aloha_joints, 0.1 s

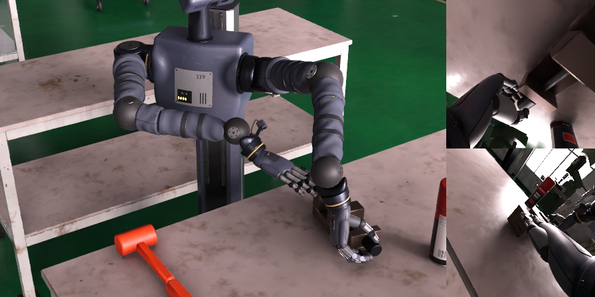R joints 85 -20 -92 74 -114 40 -155, 386 368 38, 6 25 -97, 19 95 25, 30, tips 56 104 74, 27 144 97, 4 154 101, -18 145 98, -40 123 85. L joints -61 140 19 54 115 -62 -63, 577 612 55, -21 82 -53, -41 42 81, 25, tips 15 -26 124, 21 -66 125, 4 -66 125, -12 -64 122, -28 -66 110. Torso joints 601. Camera 1954 729 1064, -83 -29 -48, -32 95 -2
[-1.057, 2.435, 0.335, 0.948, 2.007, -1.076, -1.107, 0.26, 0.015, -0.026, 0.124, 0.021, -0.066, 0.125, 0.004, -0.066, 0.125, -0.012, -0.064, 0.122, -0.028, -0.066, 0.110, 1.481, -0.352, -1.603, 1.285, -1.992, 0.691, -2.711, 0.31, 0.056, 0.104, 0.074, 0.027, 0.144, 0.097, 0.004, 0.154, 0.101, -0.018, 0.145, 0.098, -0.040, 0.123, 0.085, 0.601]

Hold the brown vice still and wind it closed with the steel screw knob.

[-1.001, 2.295, 0.422, 0.979, 2.083, -1.016, -1.187, 0.07, 0.020, -0.065, 0.106, 0.020, -0.045, 0.117, 0.004, -0.057, 0.121, -0.012, -0.063, 0.122, -0.027, -0.064, 0.110, 1.480, -0.360, -1.604, 1.269, -1.980, 0.700, -2.716, 0.28, 0.056, 0.104, 0.074, 0.026, 0.143, 0.098, 0.001, 0.148, 0.107, -0.018, 0.145, 0.097, -0.040, 0.123, 0.085, 0.600]
